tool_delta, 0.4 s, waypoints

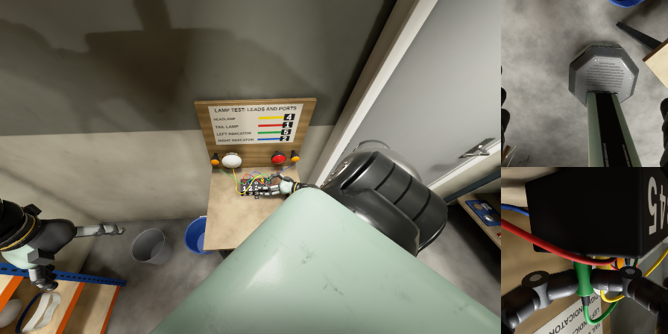R 90 744 498, -83 28 49, -51 0 -86, 7, tips 0 -14 128, 23 77 145, 0 11 130, -23 77 145. L -404 451 89, 0 100 0, 73 0 69, 126, tips 0 76 145, 23 -74 147, 0 -74 147, -23 -74 147. Base. Head -43 52. Camera 1635, 0 79 62, 100 0 0

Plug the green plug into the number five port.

R509501500500500500493t500516489i500499500m500474481r500500500 L500500500 B500500500
